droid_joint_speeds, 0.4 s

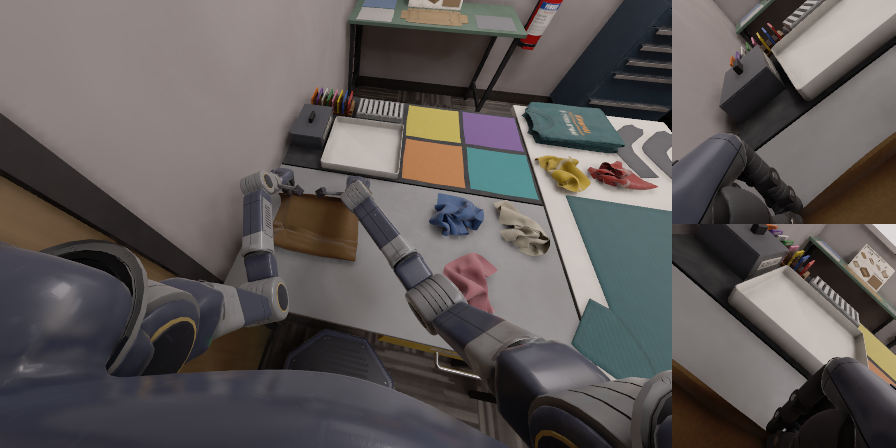R joints -21 39 -24 51 -16 -51 46, 619 69 806, 15 2 -99, 98 10 15, 0, tips 15 42 125, 21 52 126, 4 49 125, -13 47 122, -27 49 109. L joints -5 24 28 72 9 -51 -28, 607 293 805, 15 0 -99, -99 0 -15, 0, tips 15 -37 125, 21 -50 126, 7 -49 125, -13 -47 122, -27 -49 109. Torso joints 616. Base. Head 12 58. Camera 102 15 1462, 52 11 -85, 21 -98 0

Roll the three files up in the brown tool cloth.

[0.00, 0.01, 0.00, -0.02, 0.01, 0.01, 0.00, 1.00, 0.000, 0.000, 0.000, 0.000, 0.000, 0.000, 0.000, 0.000, 0.000, 0.000, 0.000, 0.000, 0.000, 0.000, 0.000, 0.01, 0.01, 0.00, -0.01, 0.00, 0.01, -0.01, 1.00, 0.000, 0.000, 0.000, 0.000, 0.000, 0.000, 0.000, 0.000, 0.000, 0.000, 0.000, 0.000, 0.000, 0.000, 0.000, 0.000, 0.000, 0.000, 0.000, 0.00, 0.00]
